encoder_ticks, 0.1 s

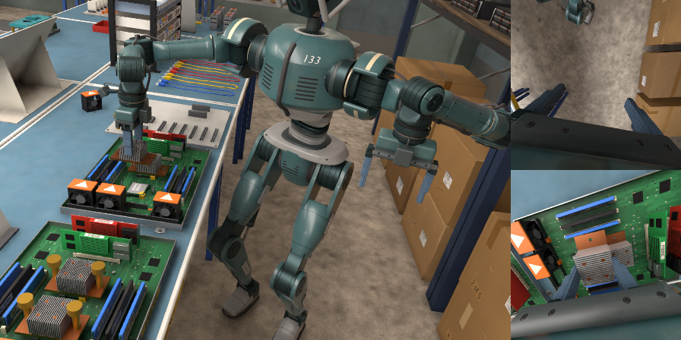R joints 79 47 -73 96 -96 99 111, 486 -233 117, -1 1 -100, -89 -45 0, 56. L joints 96 85 -75 114 -81 109 -134, 351 408 219, 0 0 -100, -26 97 0, 110. Torso joints 370. Base. Camera 1183 567 679, -74 -44 -50, -57 81 12
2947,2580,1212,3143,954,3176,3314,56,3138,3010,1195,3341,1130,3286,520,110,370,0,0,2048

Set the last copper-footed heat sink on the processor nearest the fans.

2942,2505,1185,3073,932,3142,3296,46,3139,3011,1196,3343,1132,3286,521,110,370,0,0,2048
